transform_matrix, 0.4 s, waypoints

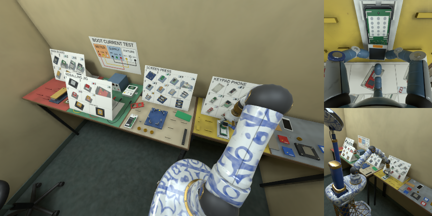R 556 -157 39, 14 1 -99, 53 84 9, 35, tips 0 -30 133, 22 13 133, -18 10 130. Base. Camera 14 171 727, 62 17 -77, 27 -96 0
matrix: -0.835 0.531 0.145 0.556 0.538 0.843 0.011 -0.157 -0.116 0.088 -0.989 0.039; gripper: 0.035; thumb: 0.000 -0.030 0.133; index: 0.022 0.013 0.133; middle: -0.018 0.010 0.130
base: 0.000 0.000 0.000

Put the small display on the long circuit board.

matrix: -0.851 0.512 0.122 0.556 0.516 0.857 0.007 -0.156 -0.101 0.068 -0.993 0.035; gripper: 0.021; thumb: 0.000 -0.027 0.132; index: 0.020 0.008 0.131; middle: -0.018 0.011 0.130
